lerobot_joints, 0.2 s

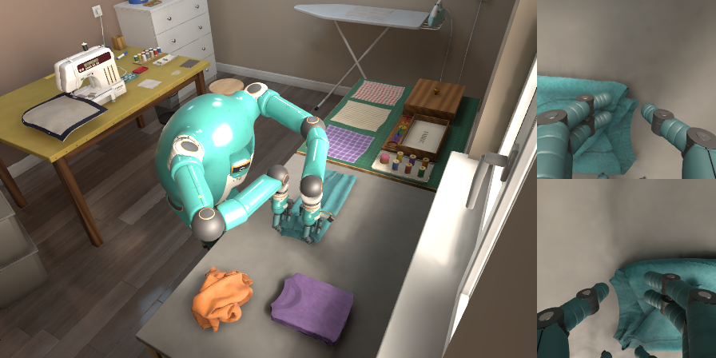R joints 95 66 -67 129 -93 84 168, 393 -132 49, 0 8 -100, -10 99 8, 38, tips 0 -28 146, 12 27 147, -12 27 147. L joints 117 10 -80 57 -90 88 -19, 512 -131 44, 0 6 -100, 0 -100 -6, 32, tips 0 25 145, 12 -24 147, -12 -24 147. Torso joints 391. Base. Camera 899 -1007 1066, -42 66 -62, 86 50 -5
{"right_j1.pos": 94.6, "right_j2.pos": 66.1, "right_j3.pos": -67.2, "right_j4.pos": 128.6, "right_j5.pos": -93.5, "right_j6.pos": 83.9, "right_j7.pos": 168.4, "right_grip.pos": 30, "right_thumb_x.pos": 0.0, "right_thumb_y.pos": -28.1, "right_thumb_z.pos": 145.6, "right_index_x.pos": 11.5, "right_index_y.pos": 26.8, "right_index_z.pos": 147.0, "right_middle_x.pos": -11.5, "right_middle_y.pos": 26.9, "right_middle_z.pos": 147.0, "left_j1.pos": 116.9, "left_j2.pos": 10.4, "left_j3.pos": -79.5, "left_j4.pos": 57.5, "left_j5.pos": -90.0, "left_j6.pos": 88.3, "left_j7.pos": -18.5, "left_grip.pos": 25, "left_thumb_x.pos": 0.0, "left_thumb_y.pos": 24.9, "left_thumb_z.pos": 145.4, "left_index_x.pos": 11.5, "left_index_y.pos": -23.6, "left_index_z.pos": 146.7, "left_middle_x.pos": -11.5, "left_middle_y.pos": -23.9, "left_middle_z.pos": 146.8, "t1.pos": 390.5, "forward.pos": 0.0, "left.pos": 0.0, "turn_left.pos": 0.0}

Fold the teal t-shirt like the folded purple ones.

{"right_j1.pos": 94.6, "right_j2.pos": 66.1, "right_j3.pos": -67.2, "right_j4.pos": 128.6, "right_j5.pos": -93.5, "right_j6.pos": 83.9, "right_j7.pos": 168.4, "right_grip.pos": 34, "right_thumb_x.pos": 0.0, "right_thumb_y.pos": -30.4, "right_thumb_z.pos": 145.6, "right_index_x.pos": 11.5, "right_index_y.pos": 29.3, "right_index_z.pos": 147.0, "right_middle_x.pos": -11.5, "right_middle_y.pos": 29.4, "right_middle_z.pos": 147.0, "left_j1.pos": 117.1, "left_j2.pos": 10.6, "left_j3.pos": -79.4, "left_j4.pos": 57.6, "left_j5.pos": -89.8, "left_j6.pos": 88.6, "left_j7.pos": -18.4, "left_grip.pos": 33, "left_thumb_x.pos": 0.0, "left_thumb_y.pos": 29.6, "left_thumb_z.pos": 145.3, "left_index_x.pos": 11.5, "left_index_y.pos": -28.5, "left_index_z.pos": 146.7, "left_middle_x.pos": -11.5, "left_middle_y.pos": -28.4, "left_middle_z.pos": 146.7, "t1.pos": 390.5, "forward.pos": 0.0, "left.pos": 0.2, "turn_left.pos": 0.0}
